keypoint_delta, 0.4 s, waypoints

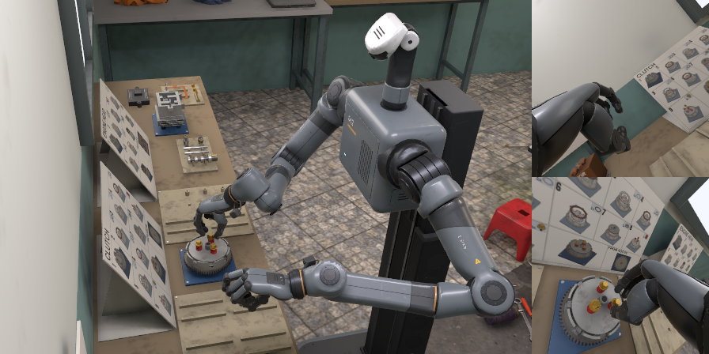R -117 1056 1297, -5 100 0, -93 -5 37, 23, tips 16 27 123, 25 66 124, 6 66 125, -13 40 67. L -36 956 937, -65 75 -4, 75 66 5, 13, tips 17 -26 108, 26 -67 110, 6 -44 75, -13 -40 67. Base. Camera 1154, 2 55 83, 100 -4 0

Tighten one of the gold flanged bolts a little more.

R501499500504500501494500501t499500500i500500500m500501500r500500500 L499499499499500500505506501t500500500i500500500m500500500r500500499 B500500500
